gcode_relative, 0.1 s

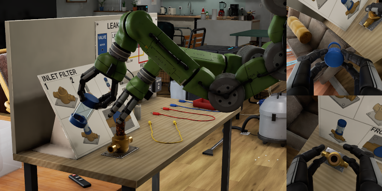R 610 161 131, 54 27 -80, 45 -89 0, 46, tips 18 -31 146, 18 31 147, -18 31 147, -18 -31 147. L 576 353 225, 50 16 -85, -69 -52 -51, 31, tips 18 24 146, 18 -24 146, -18 -23 146, -18 23 145. Base. Camera -163 1387 511, 47 -86 -21, -88 -48 0

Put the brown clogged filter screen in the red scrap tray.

T1 G91 G1 X0.5 Y0.7 Z-2.9 A0.0 B0.0 C0.0 S46.4
T2 G91 G1 X0.0 Y0.0 Z0.0 A0.0 B0.0 C0.0 S16.0
